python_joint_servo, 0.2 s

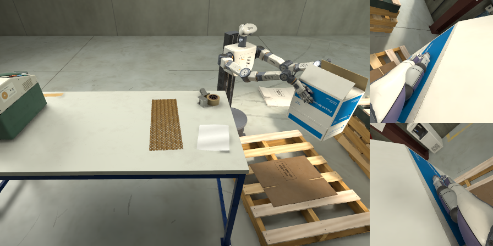R joints 86 4 -47 36 -122 47 -82, 863 -2 1051, 41 89 -22, 76 -46 -45, 30, tips 51 105 74, 27 147 90, 4 154 101, -18 145 97, -40 125 83. L joints 80 6 -11 36 44 -60 74, 866 125 1050, 37 -90 -23, -78 -44 45, 28, tips 51 -105 74, 26 -143 97, 4 -153 102, -18 -145 97, -40 -123 85. Torso joints 543. Base. Camera 1729 -1568 1892, -70 39 -60, 49 87 0
right.servo_j([1.499, 0.070, -0.826, 0.632, -2.133, 0.818, -1.429])
right.gripper.move(0.030)
right.move_thumb(0.051, 0.105, 0.074)
right.move_index(0.027, 0.147, 0.090)
right.move_middle(0.004, 0.154, 0.101)
right.move_ring(-0.018, 0.145, 0.097)
right.move_little(-0.040, 0.125, 0.083)
left.servo_j([1.401, 0.111, -0.199, 0.637, 0.764, -1.039, 1.294])
left.gripper.move(0.028)
left.move_thumb(0.051, -0.105, 0.074)
left.move_index(0.026, -0.143, 0.097)
left.move_middle(0.004, -0.153, 0.102)
left.move_ring(-0.018, -0.145, 0.097)
left.move_little(-0.040, -0.123, 0.085)
torso.move(0.543)
base.move(0.000, 0.000, 0.000)

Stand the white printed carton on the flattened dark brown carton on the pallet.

right.servo_j([1.508, 0.055, -0.820, 0.616, -2.096, 0.811, -1.466])
right.gripper.move(0.026)
right.move_thumb(0.051, 0.104, 0.075)
right.move_index(0.027, 0.143, 0.097)
right.move_middle(0.006, 0.147, 0.109)
right.move_ring(-0.016, 0.141, 0.102)
left.servo_j([1.414, 0.096, -0.179, 0.620, 0.782, -1.047, 1.265])
left.gripper.move(0.013)
left.move_thumb(0.051, -0.105, 0.075)
left.move_index(0.026, -0.139, 0.101)
left.move_middle(0.006, -0.146, 0.110)
left.move_ring(-0.017, -0.140, 0.102)
torso.move(0.518)
